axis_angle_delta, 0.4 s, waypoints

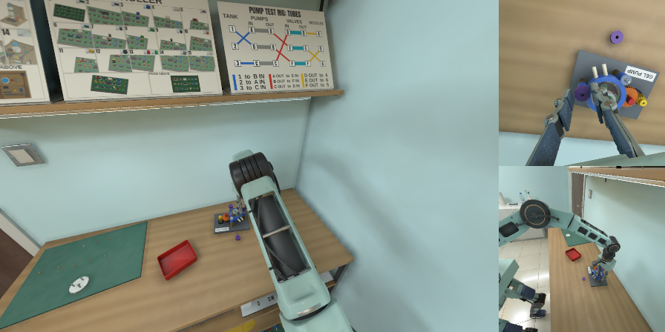R 655 124 885, 0 0 -100, -59 81 0, 31. Base. Camera 10 130 1536, 85 -5 -52, -6 -100 0

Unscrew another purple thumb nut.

position: 0.0 0.0 -0.1; gripper: 0.0
base: 0.0 0.0 0.0
